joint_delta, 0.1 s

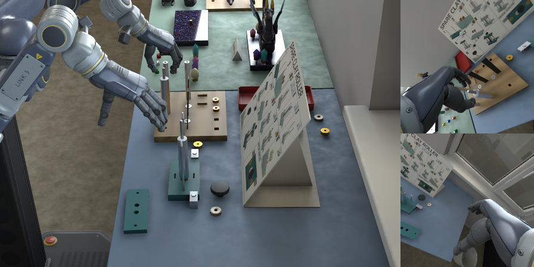R joints 93 93 -40 90 95 -102 1, 361 -471 387, 0 0 -100, 100 0 0, 96, tips 15 -12 123, 21 106 124, 4 106 125, -13 107 122, -28 104 102. L joints 37 101 -90 132 62 -94 93, 375 128 175, 1 17 -99, -100 0 -1, 37, tips 15 -21 124, 24 -73 126, 6 -73 125, -10 -40 66, -22 -39 59. Torso joints 545. Base. Camera 531 -1569 1100, -3 83 -56, 100 1 -3

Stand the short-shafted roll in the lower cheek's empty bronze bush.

L488472436501439515526498t500498500i500502500m500502500r500500500l500500500 B500500500
